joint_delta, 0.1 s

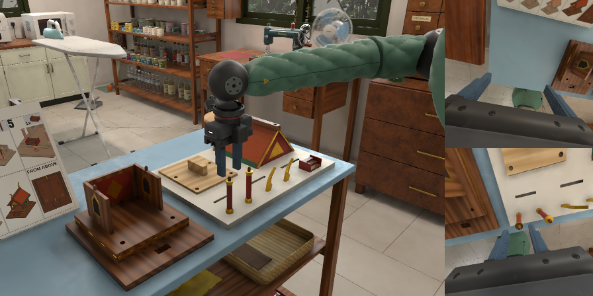R joints 116 52 -108 118 -75 85 -119, 671 -218 143, 0 -1 -100, 4 -100 1, 40. L joints 113 54 -94 100 -74 102 -133, 756 325 277, 0 0 -100, 0 -100 0, 110. Torso joints 451. Camera 89 321 548, 68 -61 -41, -67 -74 -1

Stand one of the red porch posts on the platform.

R495503499501497494503500
